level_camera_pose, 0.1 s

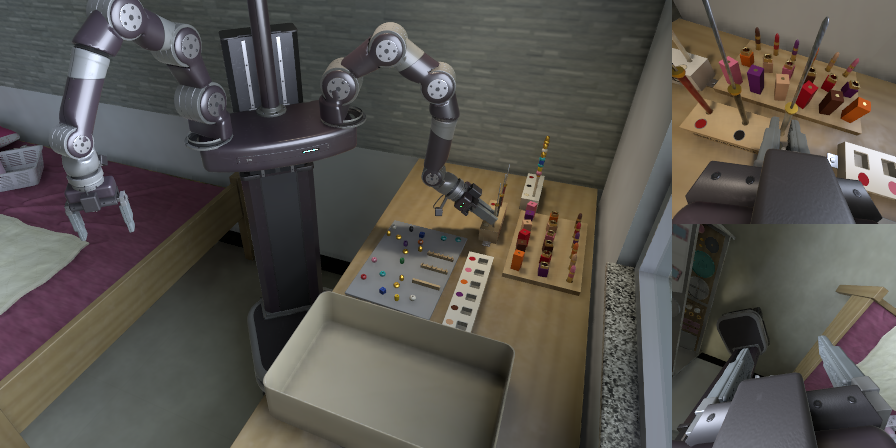R -555 651 901, 0 100 0, -97 0 -26, 94. L 430 873 1199, 78 57 -24, -29 0 -96, 15. Base. Camera 951, -3 59 81, 100 4 0
R361663475500600500403500474094 L607718550578557476471500404015 B500500500

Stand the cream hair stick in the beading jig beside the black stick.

L607718550578558476471500404024
